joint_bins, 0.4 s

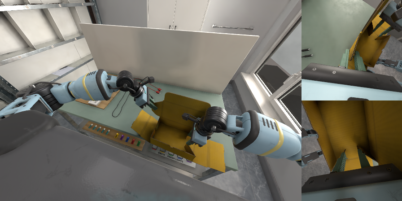R joints 84 35 -90 113 -108 77 -7, 391 -89 916, 3 16 -99, 100 -7 2, 37. L joints 80 52 -73 114 -95 57 -11, 460 126 1017, 21 -58 -78, -93 -36 1, 17. Torso joints 499. Base. Camera 114 27 1425, 66 23 -71, 33 -94 0

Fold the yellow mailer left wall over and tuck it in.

128 128 128 128 128 128 128 87 128 128 128 128 128 128 128 19 128 128 128 128
